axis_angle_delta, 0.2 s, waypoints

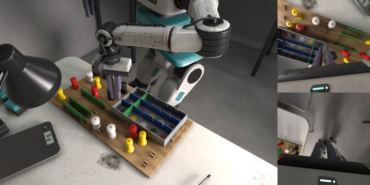R 318 -269 210, 0 0 -100, -84 -54 0, 24. L 428 267 102, 0 0 -100, 74 -67 -1, 13. Base. Camera 637 828 669, -36 -64 -68, -87 49 -1

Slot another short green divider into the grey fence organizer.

right position: 0.0 0.0 0.0; rotation: 0.92 0.27 -0.30 0.1
left position: 5.1 -2.2 0.2; rotation: 0.00 0.00 1.00 19.5
base: 0.0 0.0 0.0
